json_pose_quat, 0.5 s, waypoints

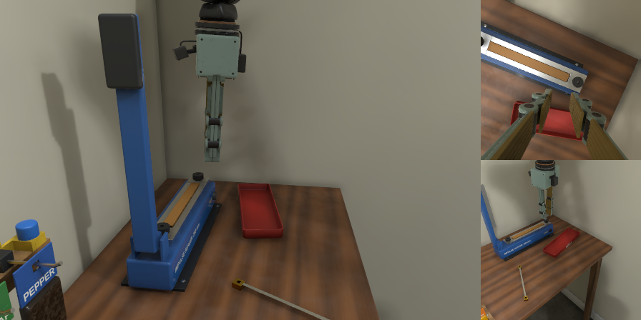R 863 -319 162, 6 -2 -100, 25 -97 4, 36. Camera 692 451 400, 13 -94 -32, -99 -14 1
{"arm": {"position": [0.863, -0.319, 0.162], "rotation": [0.014, 0.991, 0.128, 0.031], "gripper": 0.036}}

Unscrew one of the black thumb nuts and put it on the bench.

{"arm": {"position": [0.906, -0.349, 0.113], "rotation": [0.003, 0.980, 0.198, 0.002]}}
